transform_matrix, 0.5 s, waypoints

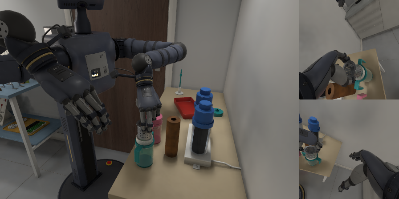R 429 -347 302, -1 17 -99, 99 10 0, 96, tips 15 -12 123, 21 106 124, 4 106 125, -13 107 122, -28 104 102. L 460 -134 170, 4 1 -100, -68 73 -2, 45, tips 15 -16 124, 24 -76 125, 6 -76 125, -10 -43 56, -22 -42 51. Base. Camera 749 -592 524, -46 78 -42, 86 51 1
right matrix: -0.100 0.995 -0.015 0.429 0.980 0.101 0.169 -0.347 0.170 0.002 -0.985 0.302; gripper: 0.096; thumb: 0.015 -0.012 0.123; index: 0.021 0.106 0.124; middle: 0.004 0.106 0.125; ring: -0.013 0.107 0.122; little: -0.028 0.104 0.102
left matrix: -0.733 -0.679 0.037 0.460 -0.679 0.734 0.008 -0.134 -0.033 -0.019 -0.999 0.170; gripper: 0.045; thumb: 0.015 -0.016 0.124; index: 0.024 -0.076 0.125; middle: 0.006 -0.076 0.125; ring: -0.010 -0.043 0.056; little: -0.022 -0.042 0.051
base: 0.000 0.000 0.000

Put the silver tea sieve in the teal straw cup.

right matrix: -0.100 0.995 -0.014 0.429 0.980 0.101 0.169 -0.346 0.170 0.003 -0.985 0.302
left matrix: -0.733 -0.679 0.037 0.460 -0.679 0.734 0.008 -0.134 -0.032 -0.019 -0.999 0.158; gripper: 0.030; thumb: 0.015 -0.028 0.122; index: 0.023 -0.070 0.125; middle: 0.006 -0.069 0.123; little: -0.021 -0.041 0.051
